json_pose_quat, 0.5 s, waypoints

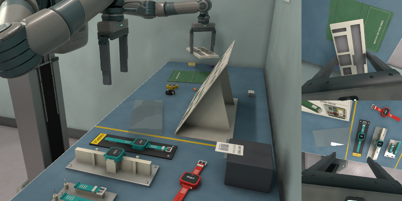R 428 -299 220, 0 0 -100, 0 -100 0, 128. L 609 583 121, 0 -1 -100, -90 -43 0, 116. Base. Camera 764 -1083 472, -25 89 -38, 96 27 -1
{"right": {"position": [0.428, -0.299, 0.220], "rotation": [0.001, -1.000, 0.000, 0.002], "gripper": 0.128}, "left": {"position": [0.609, 0.583, 0.121], "rotation": [0.002, 0.845, -0.534, 0.003], "gripper": 0.116}, "base": [0.000, 0.000, 0.000]}

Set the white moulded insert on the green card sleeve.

{"right": {"position": [0.428, -0.298, 0.221], "rotation": [0.001, -1.000, 0.000, 0.001]}, "left": {"position": [0.609, 0.584, 0.120], "rotation": [0.002, 0.845, -0.534, 0.002], "gripper": 0.111}, "base": [-0.001, -0.002, 0.011]}
